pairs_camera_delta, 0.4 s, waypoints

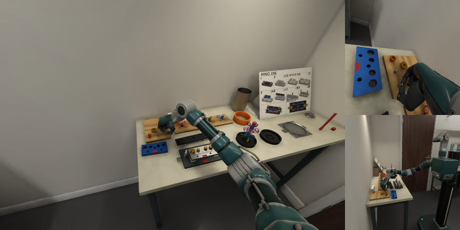R -36 101 724, 0 79 61, -86 -32 41, 0, tips 18 35 106, 19 55 108, 6 43 70, -10 40 63, -21 39 57. Base. Head -11 38. Camera 552, 0 -79 -62

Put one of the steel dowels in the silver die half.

position x=+19 y=-5 z=-27 rotation rx=-0.1 ry=-4.6 rz=-3.5 thumb thumb_x=+1 thumb_y=+3 thumb_z=-1 index index_x=+0 index_y=-3 index_z=-2 middle middle_x=+0 middle_y=+0 middle_z=-3 ring ring_x=+0 ring_y=+0 ring_z=-2 little little_x=+0 little_y=+0 little_z=-2 | base forward=+0 left=+0 turn_left=+0.0 | head pan=+0.1 tilt=+0.0
